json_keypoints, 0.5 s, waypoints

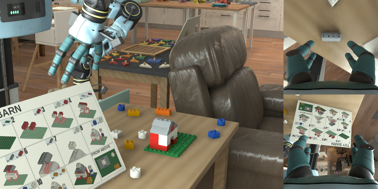R 531 -236 381, -39 -4 -92, 10 -99 0, 112, tips 19 -66 131, 19 66 131, -19 66 131, -19 -66 131. L 252 119 71, 0 0 -100, 70 -71 0, 81, tips 18 49 131, 19 -49 131, -19 -49 131, -19 49 131. Base. Camera 1178 -987 626, -50 81 -30, 85 52 1
{"right": {"points": [577.7, -231.3, 491.0, 524.0, -170.2, 380.9, 537.8, -301.2, 380.3], "thumb": [18.6, -65.9, 131.2], "index": [18.6, 65.7, 131.2], "middle": [-18.6, 65.8, 131.2], "ring": [-18.6, -65.7, 131.2]}, "left": {"points": [252.4, 118.4, 190.6, 287.8, 82.4, 70.6, 217.1, 154.7, 70.6], "thumb": [18.3, 48.6, 130.9], "index": [18.6, -48.7, 131.2], "middle": [-18.6, -48.9, 130.9], "ring": [-18.6, 48.8, 131.1]}, "base": [0.0, 0.0, 0.000]}

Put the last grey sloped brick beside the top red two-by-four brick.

{"right": {"points": [576.9, -230.7, 491.2, 523.4, -170.1, 380.8, 538.3, -300.9, 380.3], "middle": [-18.6, 65.7, 131.2]}, "left": {"points": [254.1, 118.0, 150.5, 289.7, 81.8, 30.5, 218.6, 154.5, 30.6], "thumb": [18.3, 49.2, 130.8], "index": [18.6, -49.1, 131.1], "middle": [-18.6, -49.3, 130.8], "ring": [-18.6, 49.2, 131.0]}, "base": [0.1, 0.0, 0.000]}
